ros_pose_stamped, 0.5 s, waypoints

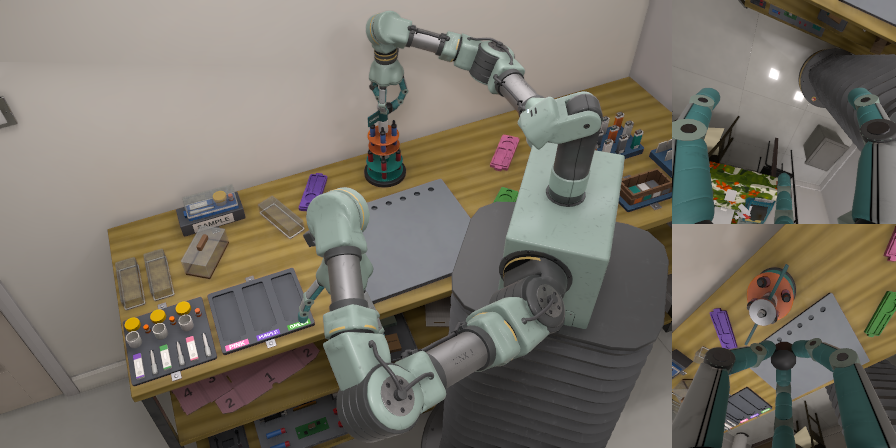R 529 -481 295, 0 1 -100, -90 43 1, 22, tips 0 -19 146, 16 9 146, -17 9 146. L 337 301 464, 0 0 -100, 0 -100 0, 142, tips 0 82 147, 71 -41 147, -71 -41 147. Base. Camera 30 933 1429, 30 -61 -73, -93 -36 -8
right_pose: {position: {x: 0.5292, y: -0.4813, z: 0.2954}, orientation: {x: -0.532, y: 0.847, z: 0.005, w: 0.000}}
right_gripper: {position: 0.0220}
right_thumb: {thumb_x: 0.0000, thumb_y: -0.0192, thumb_z: 0.1457}
right_index: {index_x: 0.0161, index_y: 0.0091, index_z: 0.1457}
right_middle: {middle_x: -0.0169, middle_y: 0.0092, middle_z: 0.1456}
left_pose: {position: {x: 0.3374, y: 0.3014, z: 0.4637}, orientation: {x: 1.000, y: 0.000, z: -0.001, w: 0.000}}
left_gripper: {position: 0.1421}
left_thumb: {thumb_x: 0.0000, thumb_y: 0.0820, thumb_z: 0.1466}
left_index: {index_x: 0.0711, index_y: -0.0410, index_z: 0.1465}
left_middle: {middle_x: -0.0711, middle_y: -0.0410, middle_z: 0.1465}
base: {forward: 0.0000, left: 0.0000, turn_left: 0.000}

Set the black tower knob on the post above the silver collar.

right_pose: {position: {x: 0.5581, y: -0.5240, z: 0.3198}, orientation: {x: -0.609, y: 0.793, z: 0.003, w: 0.000}}
right_gripper: {position: 0.0073}
right_thumb: {thumb_x: 0.0000, thumb_y: -0.0074, thumb_z: 0.1406}
right_index: {index_x: 0.0022, index_y: 0.0012, index_z: 0.1379}
right_middle: {middle_x: -0.0010, middle_y: 0.0012, middle_z: 0.1376}
left_pose: {position: {x: 0.3376, y: 0.3017, z: 0.4636}, orientation: {x: 1.000, y: 0.000, z: -0.001, w: 0.001}}
base: {forward: -0.0002, left: -0.0002, turn_left: 0.000}
